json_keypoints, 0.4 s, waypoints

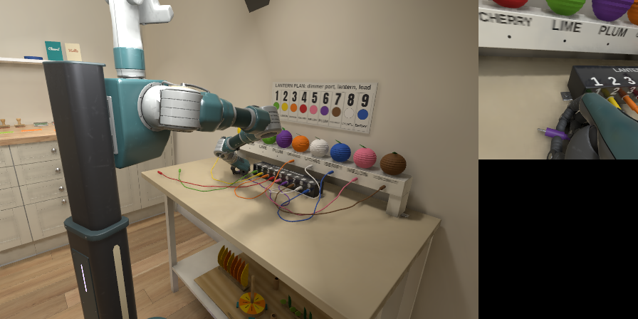R 649 -14 -4, 34 29 -89, 66 -75 0, 0, tips 18 35 106, 19 56 107, 7 43 67, -10 40 59, -21 40 53. Base. Camera -415 -600 442, 84 47 -29, 49 -87 2
{"arm": {"points": [608.0, -49.4, 103.1, 642.5, -6.6, -4.0, 655.7, -21.8, -3.9], "thumb": [18.4, 34.5, 105.8], "index": [19.1, 55.8, 106.8], "middle": [6.6, 43.5, 66.7], "ring": [-9.5, 40.2, 58.8], "little": [-21.2, 39.9, 53.5]}, "base": [0.0, 0.0, 0.000]}

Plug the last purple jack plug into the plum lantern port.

{"arm": {"points": [596.5, -46.3, 139.4, 631.2, -3.6, 32.3, 644.4, -18.7, 32.4], "thumb": [18.3, 38.6, 103.8], "index": [19.6, 52.3, 105.4], "middle": [6.6, 44.4, 63.6], "ring": [-9.5, 41.2, 57.2], "little": [-21.2, 40.9, 51.7]}, "base": [0.2, 0.1, 0.000]}
